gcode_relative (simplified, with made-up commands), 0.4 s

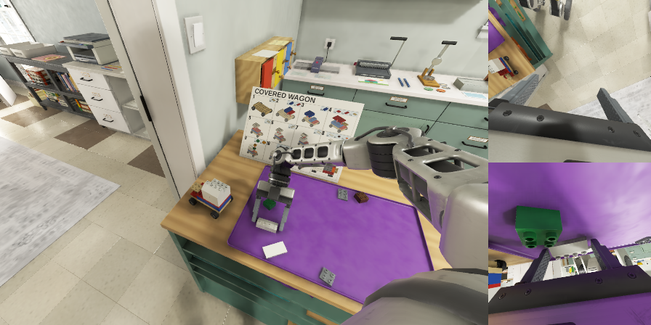R 376 -230 21, -51 50 -70, -70 -71 0, 77. L 359 291 422, 0 0 -100, 0 100 0, 110. Base. Head -24 42. Camera 116 -34 559, 68 -30 -67, -41 -91 0

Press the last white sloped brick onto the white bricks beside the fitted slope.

T1 G91 G1 X0.1 Y-0.8 Z20.3 A-1.0 B-1.1 C0.0 S76.5
